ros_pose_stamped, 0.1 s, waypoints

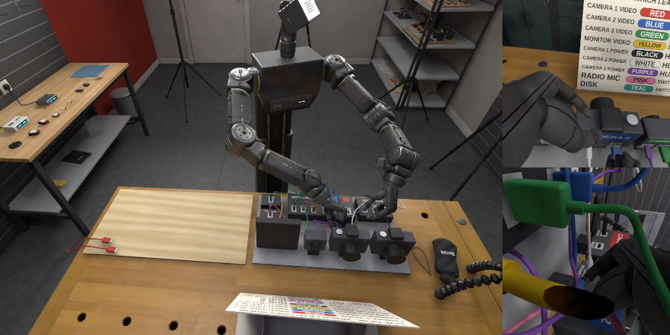R 657 -6 79, 75 -20 -63, 29 96 4, 6, tips 16 26 104, 13 52 105, 6 37 53, -9 36 47, -18 35 42. L 696 54 203, -15 -68 -72, -98 2 19, 8, tips 12 -25 104, 13 -54 105, 6 -36 62, -8 -34 55, -18 -33 50. Base. Camera 1144 -427 925, -72 16 -68, 25 97 -4
right_pose: {position: {x: 0.6574, y: -0.0062, z: 0.0789}, orientation: {x: 0.140, y: 0.893, z: -0.046, w: 0.426}}
right_gripper: {position: 0.0063}
right_thumb: {thumb_x: 0.0157, thumb_y: 0.0257, thumb_z: 0.1043}
right_index: {index_x: 0.0129, index_y: 0.0517, index_z: 0.1055}
right_middle: {middle_x: 0.0056, middle_y: 0.0374, middle_z: 0.0528}
right_ring: {ring_x: -0.0087, ring_y: 0.0361, ring_z: 0.0468}
right_little: {little_x: -0.0184, little_y: 0.0353, little_z: 0.0423}
left_pose: {position: {x: 0.6957, y: 0.0543, z: 0.2026}, orientation: {x: 0.673, y: -0.639, z: 0.191, w: 0.321}}
left_gripper: {position: 0.0080}
left_thumb: {thumb_x: 0.0124, thumb_y: -0.0246, thumb_z: 0.1043}
left_index: {index_x: 0.0131, index_y: -0.0541, index_z: 0.1053}
left_middle: {middle_x: 0.0056, middle_y: -0.0364, middle_z: 0.0618}
left_ring: {ring_x: -0.0081, ring_y: -0.0338, ring_z: 0.0553}
left_little: {little_x: -0.0178, little_y: -0.0326, little_z: 0.0499}
base: {forward: 0.0000, left: 0.0000, turn_left: 0.000}

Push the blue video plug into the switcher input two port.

right_pose: {position: {x: 0.6646, y: -0.0101, z: 0.0791}, orientation: {x: 0.124, y: 0.894, z: -0.052, w: 0.428}}
right_gripper: {position: 0.0000}
right_thumb: {thumb_x: 0.0154, thumb_y: 0.0504, thumb_z: 0.0944}
right_index: {index_x: 0.0181, index_y: 0.0258, index_z: 0.0936}
right_middle: {middle_x: 0.0056, middle_y: 0.0374, middle_z: 0.0529}
right_ring: {ring_x: -0.0081, ring_y: 0.0346, ring_z: 0.0473}
right_little: {little_x: -0.0178, little_y: 0.0343, little_z: 0.0432}
left_pose: {position: {x: 0.6963, y: 0.0540, z: 0.2023}, orientation: {x: 0.673, y: -0.639, z: 0.190, w: 0.321}}
left_gripper: {position: 0.0084}
left_thumb: {thumb_x: 0.0122, thumb_y: -0.0237, thumb_z: 0.1041}
left_index: {index_x: 0.0131, index_y: -0.0538, index_z: 0.1051}
left_middle: {middle_x: 0.0056, middle_y: -0.0365, middle_z: 0.0621}
left_ring: {ring_x: -0.0083, ring_y: -0.0338, ring_z: 0.0545}
left_little: {little_x: -0.0172, little_y: -0.0326, little_z: 0.0492}
base: {forward: 0.0002, left: 0.0000, turn_left: 0.000}
